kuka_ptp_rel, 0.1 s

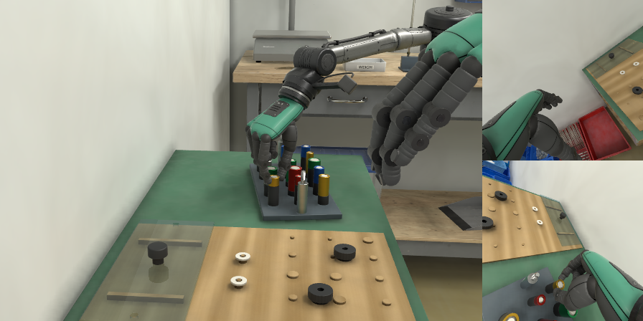R joints 133 69 -122 107 101 -46 -5, 554 -250 888, 0 0 -100, 79 61 -1, 6, tips 15 31 124, 16 61 125, 7 45 63, -10 43 56, -22 42 51. L joints 107 79 -51 123 88 -99 41, 440 295 1094, 0 1 -100, -100 1 0, 96, tips 15 12 123, 21 -106 124, 4 -106 125, -13 -107 122, -28 -104 102. Torso joints 162. Base. Camera 603 702 1227, 1 -95 -31, -100 -1 1

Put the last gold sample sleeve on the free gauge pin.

R: PTP_REL {A1 0.07, A2 -0.32, A3 0.02, A4 -0.28, A5 0.13, A6 -0.43, A7 0.63}
R: GRIP(0.0)
R: SET_thumb({thumb_x -0.3, thumb_y -6.2, thumb_z 1.9})
R: SET_index({index_x -1.1, index_y 6.4, index_z 2.3})
